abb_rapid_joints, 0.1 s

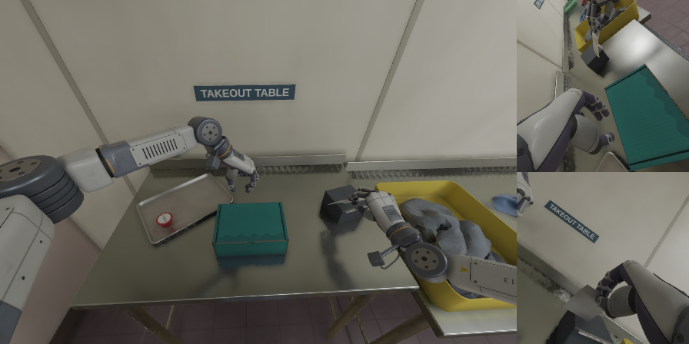R joints 56 83 -93 123 -59 -44 132, 532 -317 162, 78 14 -61, 60 12 79, 0, tips 15 42 123, 23 54 124, 6 54 124, -10 42 56, -22 41 51. L joints 88 26 -89 79 103 -63 -33, 596 33 172, 0 12 -99, -15 98 12, 30, tips 15 -24 124, 24 -69 126, 6 -69 125, -10 -40 66, -21 -39 60. Torso joints 793. Camera 135 -4 615, 77 -3 -64, -4 -100 0
T_ROB_R: MoveAbsJ [55.6,83.5,-93.5,123.1,-58.8,-43.9,131.9], vmax, fine, tool0;
T_ROB_R: g_MoveTo 0.0;
T_ROB_R: Set_thumb [15.2,41.8,123.0];
T_ROB_R: Set_index [22.9,53.9,124.0];
T_ROB_R: Set_middle [6.4,53.7,124.1];
T_ROB_R: Set_ring [-10.4,41.7,56.2];
T_ROB_R: Set_little [-21.7,41.2,51.3];
T_ROB_L: MoveAbsJ [87.8,26.1,-89.1,78.7,102.7,-62.8,-32.7], vmax, fine, tool0;
T_ROB_L: g_MoveTo 30.0;
T_ROB_L: Set_thumb [15.0,-24.1,124.5];
T_ROB_L: Set_index [23.6,-68.8,125.6];
T_ROB_L: Set_middle [5.9,-69.4,124.8];
T_ROB_L: Set_ring [-9.9,-40.0,66.4];
T_ROB_L: Set_little [-21.4,-39.1,60.1];
Set_torso [793.0];

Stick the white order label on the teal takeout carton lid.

T_ROB_R: MoveAbsJ [56.4,75.5,-96.5,128.7,-52.8,-58.2,120.0], vmax, fine, tool0;
T_ROB_R: Set_thumb [15.8,47.1,121.2];
T_ROB_R: Set_index [22.6,50.5,122.5];
T_ROB_R: Set_middle [6.1,51.0,122.5];
T_ROB_R: Set_ring [-10.5,42.8,55.7];
T_ROB_R: Set_little [-21.7,42.1,50.3];
T_ROB_L: MoveAbsJ [87.8,26.1,-89.1,78.6,102.8,-62.8,-32.8], vmax, fine, tool0;
T_ROB_L: Set_thumb [15.4,-24.1,124.0];
T_ROB_L: Set_index [23.8,-68.8,125.8];
T_ROB_L: Set_middle [5.8,-69.6,124.9];
T_ROB_L: Set_ring [-9.9,-39.8,66.6];
T_ROB_L: Set_little [-21.1,-39.1,60.2];
